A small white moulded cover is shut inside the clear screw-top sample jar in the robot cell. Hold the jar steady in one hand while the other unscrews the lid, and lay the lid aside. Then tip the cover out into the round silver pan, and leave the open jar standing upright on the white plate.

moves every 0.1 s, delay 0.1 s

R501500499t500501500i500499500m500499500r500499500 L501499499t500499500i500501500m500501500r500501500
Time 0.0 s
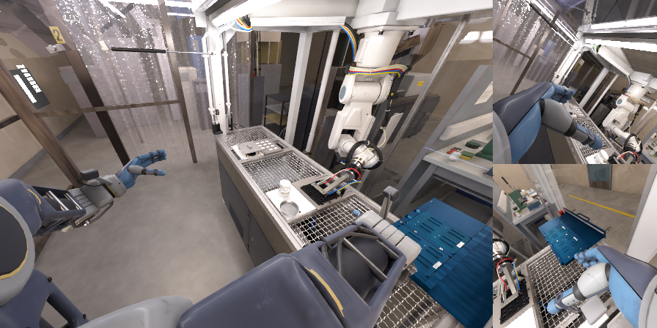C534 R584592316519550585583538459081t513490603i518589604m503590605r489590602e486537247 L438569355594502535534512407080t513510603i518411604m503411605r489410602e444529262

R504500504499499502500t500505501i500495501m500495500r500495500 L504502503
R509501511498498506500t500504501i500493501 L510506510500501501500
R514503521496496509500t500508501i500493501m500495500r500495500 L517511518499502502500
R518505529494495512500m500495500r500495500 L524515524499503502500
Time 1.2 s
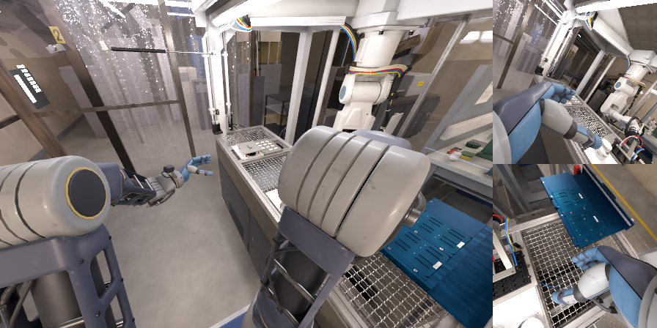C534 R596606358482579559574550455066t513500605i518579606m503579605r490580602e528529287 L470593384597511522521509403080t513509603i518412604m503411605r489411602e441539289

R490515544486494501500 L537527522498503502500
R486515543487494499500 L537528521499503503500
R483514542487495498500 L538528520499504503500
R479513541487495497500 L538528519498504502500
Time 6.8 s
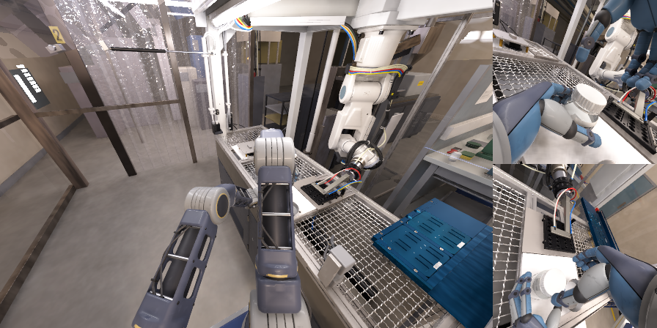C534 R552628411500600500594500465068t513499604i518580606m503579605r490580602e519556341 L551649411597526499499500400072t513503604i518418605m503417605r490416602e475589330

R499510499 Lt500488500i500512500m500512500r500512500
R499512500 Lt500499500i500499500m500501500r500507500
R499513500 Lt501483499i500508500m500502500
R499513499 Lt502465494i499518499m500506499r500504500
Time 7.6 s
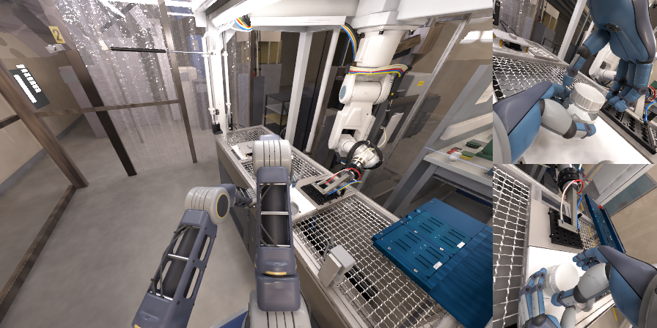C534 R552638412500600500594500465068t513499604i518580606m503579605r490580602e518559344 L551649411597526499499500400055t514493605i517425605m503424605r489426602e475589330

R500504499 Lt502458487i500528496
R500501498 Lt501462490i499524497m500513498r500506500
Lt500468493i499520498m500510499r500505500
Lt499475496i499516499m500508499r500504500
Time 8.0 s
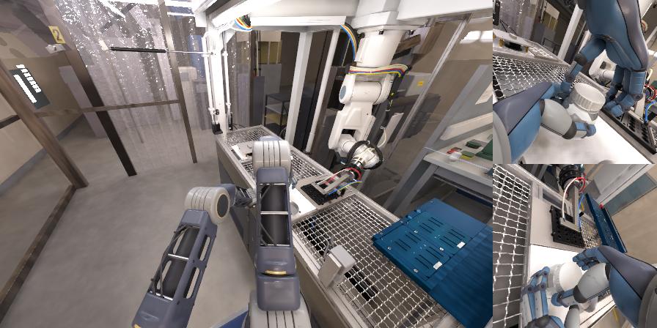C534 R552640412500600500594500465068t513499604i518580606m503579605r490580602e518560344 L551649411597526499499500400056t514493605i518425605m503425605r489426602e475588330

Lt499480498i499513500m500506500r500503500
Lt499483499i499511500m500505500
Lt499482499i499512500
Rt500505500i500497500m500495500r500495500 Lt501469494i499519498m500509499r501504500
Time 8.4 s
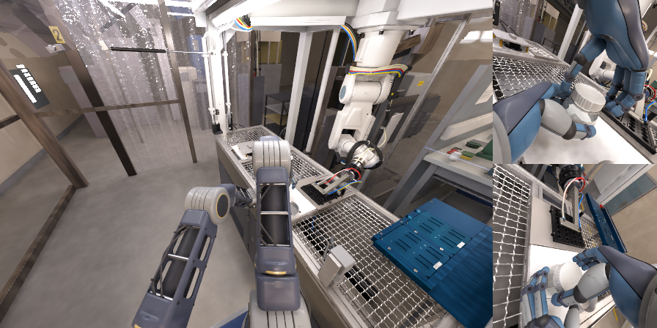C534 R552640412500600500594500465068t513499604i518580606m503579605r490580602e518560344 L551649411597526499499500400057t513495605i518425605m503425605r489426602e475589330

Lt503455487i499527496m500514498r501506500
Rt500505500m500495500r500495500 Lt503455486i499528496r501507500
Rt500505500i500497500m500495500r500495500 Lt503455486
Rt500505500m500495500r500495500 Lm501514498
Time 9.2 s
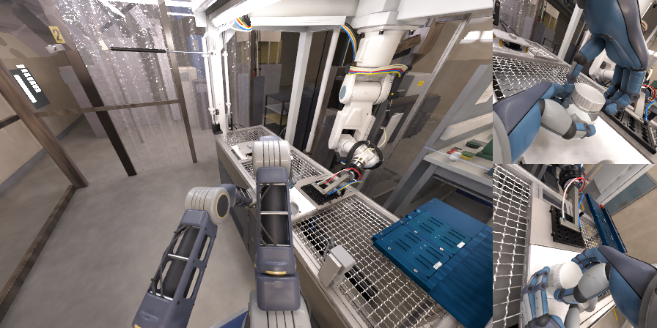C534 R552640412500600500594500465053t513505604i518573606m503568605r490568602e518560344 L551649411596526499499500400055t513493605i518426605m504425605r490426602e475588330

Ri500497500m500501500r500495500
Ri500497500r500495500
Rt500501500i500497499r500495500
Ri500496500r500495500
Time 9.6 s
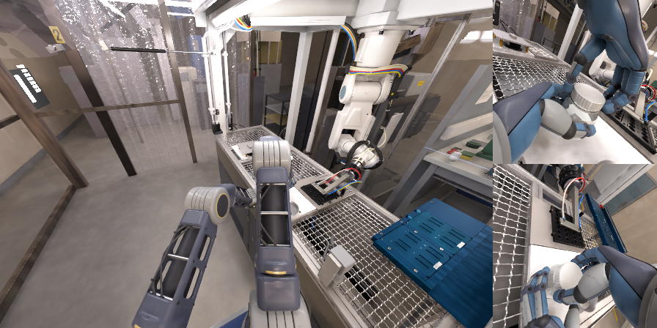C534 R552640412500600500594500465052t513504604i517569605m503570605r490562602e518560344 L551649411596526499499500400055t513493605i518426605m504425605r490426602e475588330

Ri500495500r500495500
Ri500495500r500500499
Rt500509500i500497499m500498499r500503500
Rt502527497i500489498m500493499
Rt503542490i500480495m500488497r500501500
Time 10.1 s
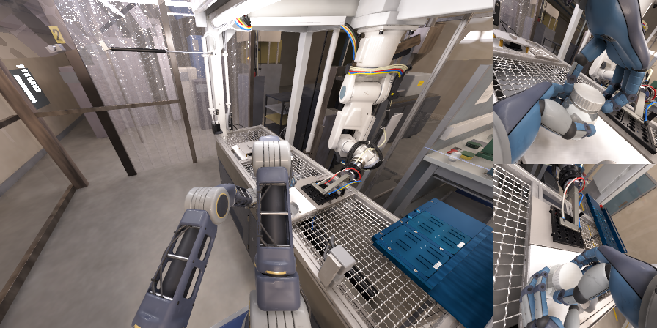C534 R552640412500600500594500465050t512505604i518567605m503569605r489562602e518560344 L551649411596526499499500400055t513493605i518426605m504425605r490426602e475588330

R500499499500497500500t504544487i499475494m500487498r500497499
R500499499500490500500t504544486i499472493m500485497r500494499
R500499499500485500500t504544485i499472492
R499500499500484500500i500471492m501485496
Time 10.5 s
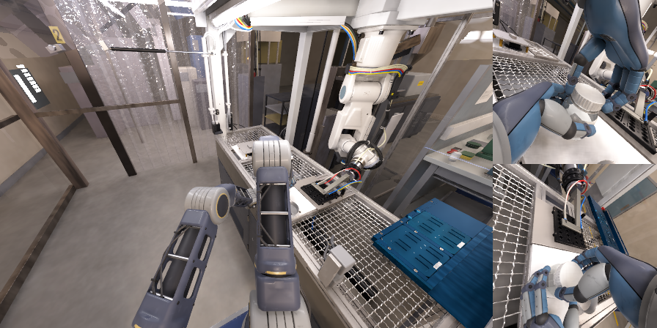C534 R552640412500600500597500474046t515508605i517567605m502567605r489560602e518557342 L551649411596526499499500400055t514493605i518426605m504425605r490426602e475589330

R499500499500483500500t500544485r501496499
R499500499500483500500r501498500
R499500499500483500500t495543485r501500500
R499500499500482500500t492543485r500502501
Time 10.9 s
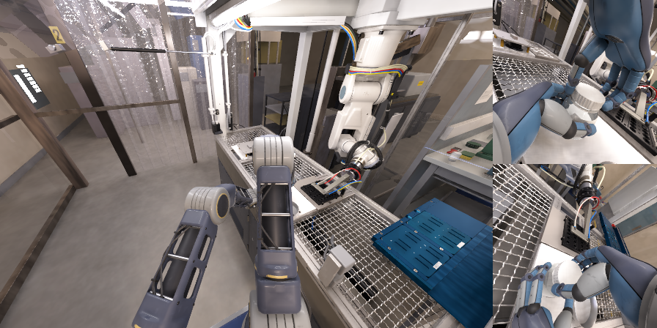C534 R552640412500600500600500497044t522509604i518567605m501565605r490557601e518553338 L551649411596526500500500400055t515493605i518425605m503425605r490426602e475588330

R499500500500482500500t489543485m503487497r500504501e506491490
R499500500501482500500t487543485r500502500
R499499499501481500500t485542485r500498499 Lt499456486
R498499499500480500500t484542485r500495499
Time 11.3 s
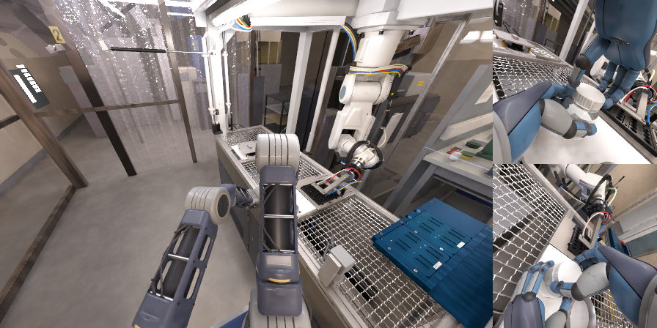C534 R551640412500600500598500520043t525511604i517567605m502565605r490560602e520550334 L551649411596527501501500400055t515493605i518426605m503425605r490426602e475588330

R499499499500479501500
R499498498500477501500t483542484
R499498498500474500500t485542484r500497499
R499498498500471500500i498474492m502484495r501491498
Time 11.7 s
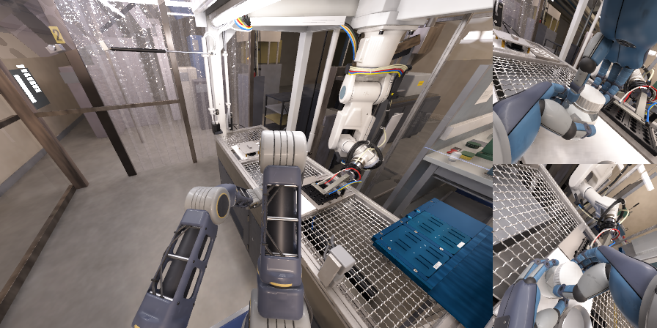C534 R551640412500600500587500549045t509509604i519565605m503568606r489563603e522546330 L551649411596526500500500400055t512494604i519427605m504425605r490426602e475588330

R500498497500466501500t502542486i498476493r501490497
R501498496500463501500t507542487r501490497
R501498495500462500500t510542488
R501499496500463500500t511543488r501491498 Lt504454486i498526496
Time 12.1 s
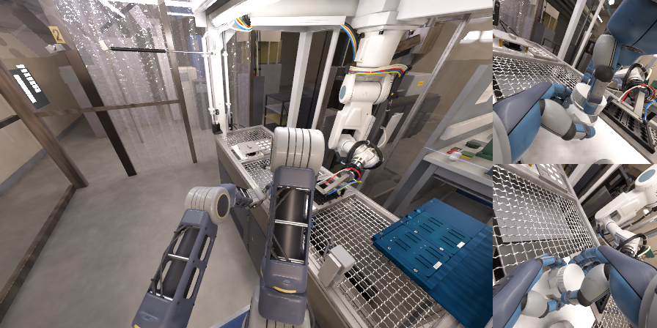C534 R550640412500600500552500585044t501509603i521563605m505569605r489565602e532543324 L552649411596526499499500400055t511494604i519427605m504425605r490426602e475588330

R501499497500466500500t511543487m499484496
R502499497500468501500e564514485
R502499497499467501500t510544486i496478493e568523485
R502499497499466501500
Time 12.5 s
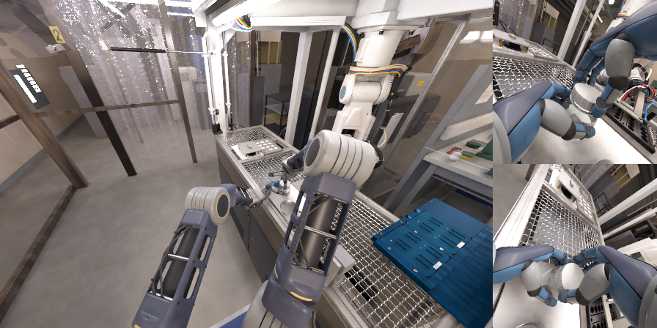C534 R550640411501600500504500600045t506508604i521563605m505568605r490563602e556548318 L552649411596526499499500400055t511494604i518427605m504425605r490426602e475588330

R502499497500464501500
R502498497500459501500t508545485i498476493
R503498496500454501500
R503498496500458501500
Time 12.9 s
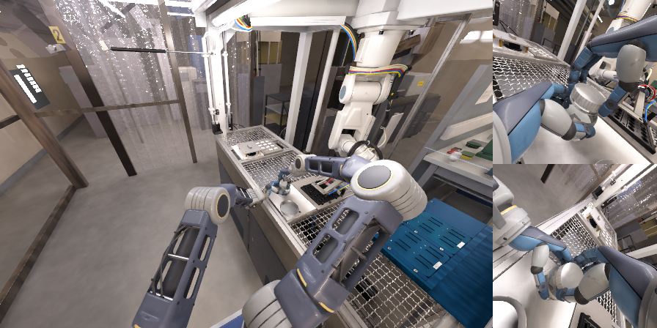C534 R550640411501600499449501586046t511508604i519565605m504567605r489562602e584571315 L551649411596526499499500400055t512494604i518427605m504425605r490426602e475588330

R503498497500467501500
R501498498500480501500 Lt505454486r500507500
hold
hold
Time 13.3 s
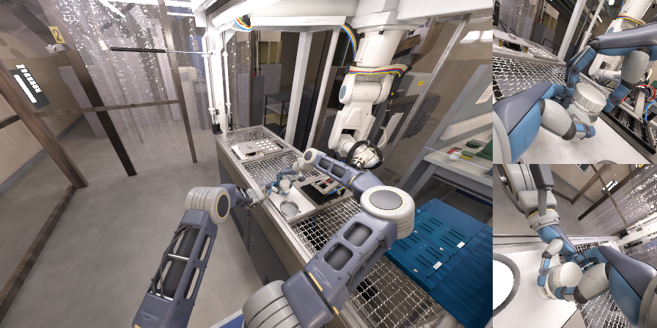C534 R551640410500600500419500558046t513508604i519565605m504567605r489562602e588583318 L552649411596526499499501400055t512494604i518427605m504425605r490426602e475588330

R500498498t502538489i498477494m500487497
Rt501517498i499490498m500494499r500498500
Rt500499500i500501500m500501500r500501500
Rt500497500i501503500m501503500r500503500
Rt500495500i500504500m501504500r500505500
Rt500487499i500513500m501513500r501514500
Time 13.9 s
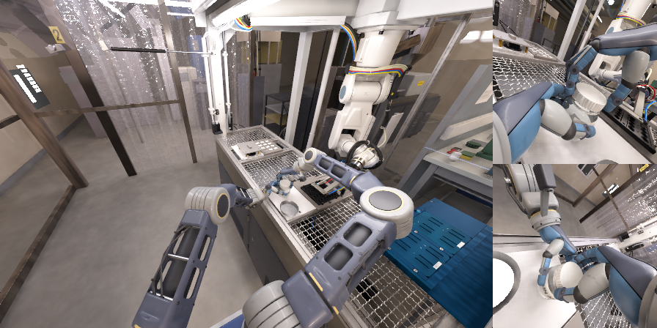C534 R551639410500600500418500558051t513506604i519569606m504571605r489564602e588583319 L551649411596526499499501400055t512494604i518427605m504425605r490426602e475588330

Rt500491499i499514499m500515499r501517499
Rt500496500i499511499r500513499
R500499499500501500500t499502501i499501500m499500500r500505500
R499499499500509500500i499497500m499495500r500499500
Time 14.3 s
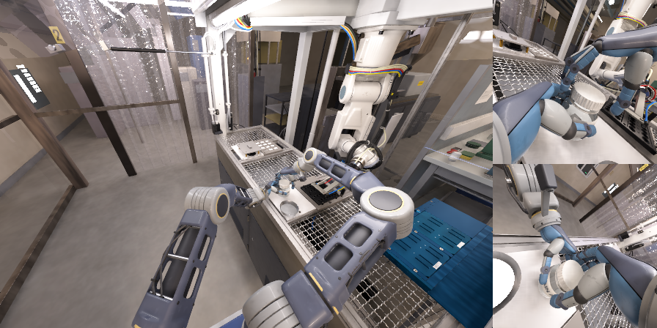C534 R551639410500600500419500558074t513497604i518583605m504585605r490580602e588583318 L551649411596526499499500400055t514494604i518426605m504425605r490427602e475589330

R499499499500521500500
R499499499500534500500i500498500m500497500r500499500
R498499500500544499500t500501500
R498499500500545499500
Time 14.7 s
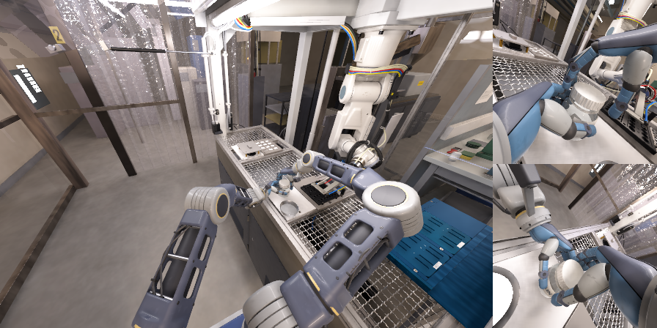C534 R551640410500600499446501584067t512499605i517579605m503579605r490579602e579565314 L551649411596526499499500400055t514494604i518426605m504425605r490427602e474589330

R499498500501540500500
R500498500501536500500e433458511
R500498500501534500500e434470514
R500498500500534500500e437479514
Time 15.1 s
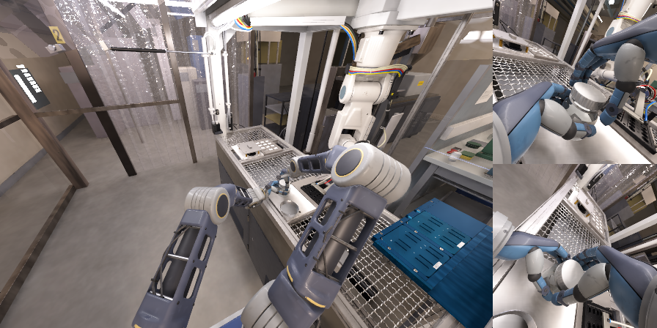C534 R550640411500600499502501600066t512500605i518579605m503579605r490579602e552546318 L551649411596526499499500400055t514494604i518426605m504425605r490427602e475589330

R500497500500534500500e443488514
R500498500500536499500
R501499500500544499500e454501518
R501498501500551499500
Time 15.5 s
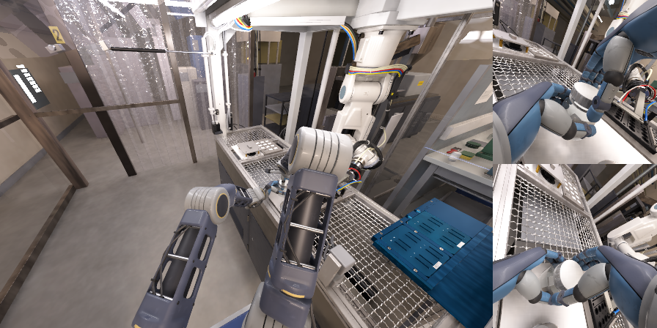C534 R550639411499600500551501586066t512500605i518579605m503579605r490579602e530543325 L551649411596526499499500400055t514494604i518426605m504425605r490427602e475588330

R503499501500555499500
R501500500500556499500
R501501499499556500500
R501501498499553500500
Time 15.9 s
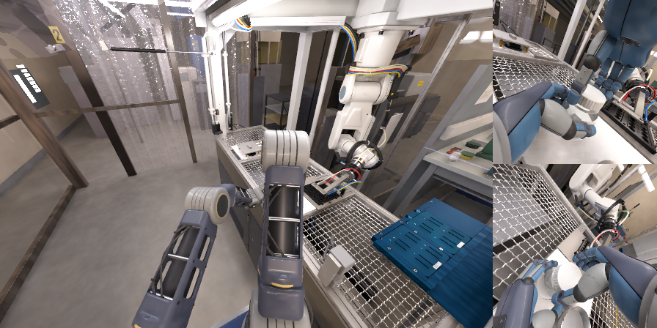C534 R551639412500600501598500522066t512500605i518579605m503579605r490579602e520551336 L551649411596526499499500400055t514494604i518426605m504425605r490427602e475589330

R501501498499543500500
R500500498499530500500
R500500498499516500500
hold
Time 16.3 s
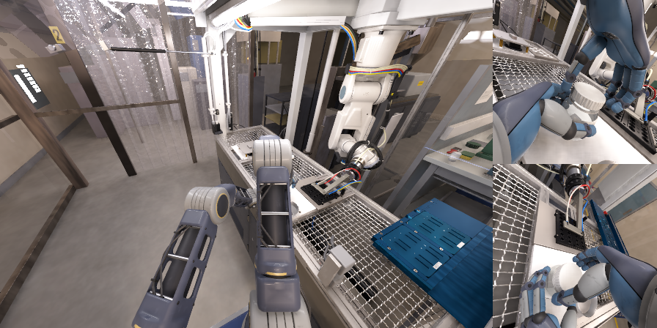C534 R552639412500600500594500466066t512500605i518579605m503579605r490579602e518560344 L551649411596526499499500400055t514494604i518426605m504425605r490427602e475589330

hold
hold
Rt500503500i500495500m500495500r500494500
Lt502455486i500527496m500513499r500506499
Rt500503500i500495500m500495500
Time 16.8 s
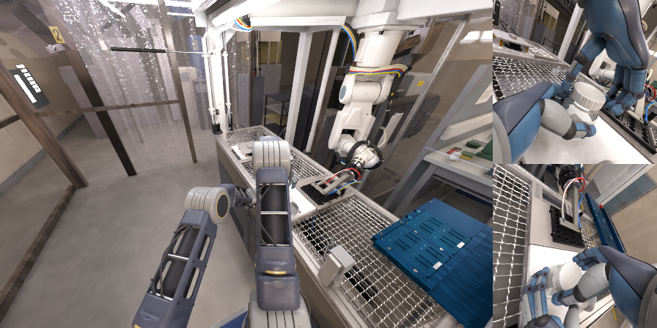C534 R552640412500600499594500465063t512501605i518576605m503577605r490577602e518560345 L551649411596526499499500400055t514494604i518426605m504425605r490427602e475589330

Rt500503500i500495500m500495500r500495500
Rt500503500i500495500m500495500r500495500
Rt500503500i500495500m500495500r500495500
Rt500503500i500495500m500495500r500495500
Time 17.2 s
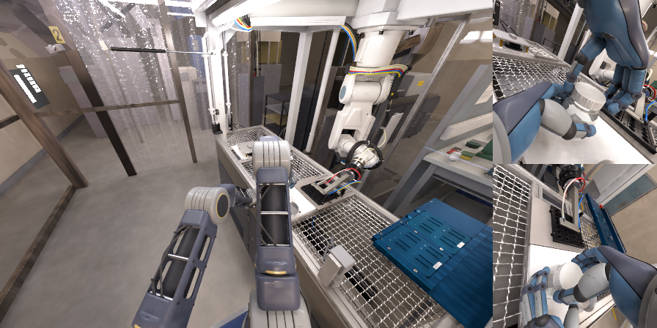C534 R552640412500600499594500465054t512504605i518570605m503571605r490570602e518560345 L551650411596526499499500400055t514494604i519426605m503425605r490427602e475589330

Rt500503500i500495500m500495500r500495500
Rt500499500i500495500m500499500r500495500
Rt500503500i500498500r500496500
Rt500511500i500496500m500498500
Rt501519499i500493499m500496499
R499499499501498500500i500492499m500495499
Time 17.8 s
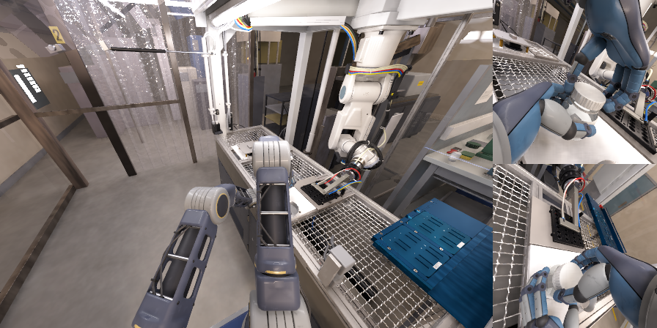C534 R552640412500600499594500465049t513506605i518567605m503568605r490563602e518560345 L551650411596526499499500400055t513494604i519426605m503425605r490426602e475589330

R499498499501488500500t501518498i500489499m500493499r500498500
R499498499500476500500t500517498
R499498499500462500500i499489498
R499498499500452500500r500498500
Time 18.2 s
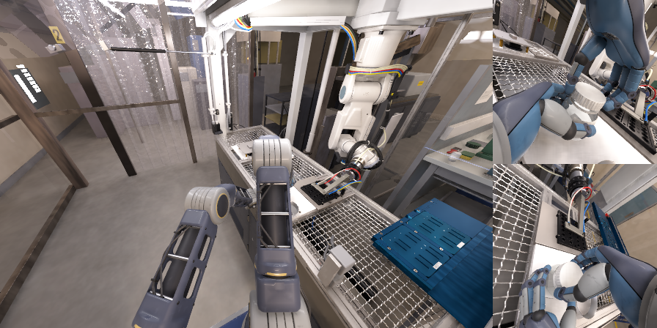C534 R552640412500600500599500489047t514507605i518567606m503568605r490562602e518554339 L551650411596526499499500400055t513494604i519426605m503425605r490426602e475589330

R498498498500448500500e514474470
R498499497500448500500
R499499497500448500500
R498498497500449501500t497517498r500498500 L500499499
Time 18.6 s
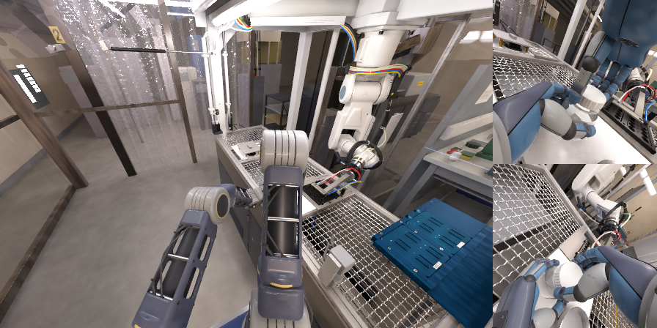C534 R551639412500600499579500561047t514507605i517567605m503567605r490561602e525544327 L551649411597526499499500400055t513494604i519427605m504425605r490426602e475588330

R499499497500456501500
R500499497501463501500
R500499497500466500500
R501500497500467500500e561514486
